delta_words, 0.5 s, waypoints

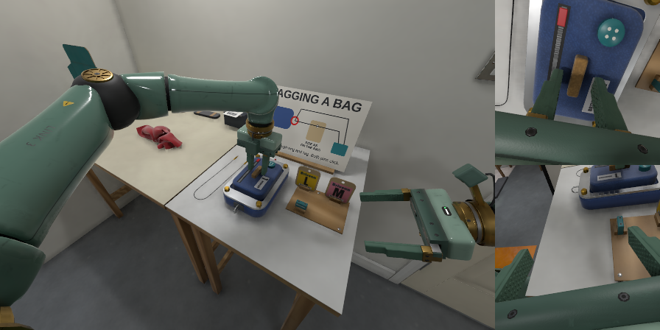R 239 314 216, -85 42 33, 36 0 93, 110. L 30 359 424, -1 100 0, 86 1 -51, 34. Base. Head 23 39. Camera 448, 0 63 77, 100 0 0

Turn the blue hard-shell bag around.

R right 0 L down 14 away 1
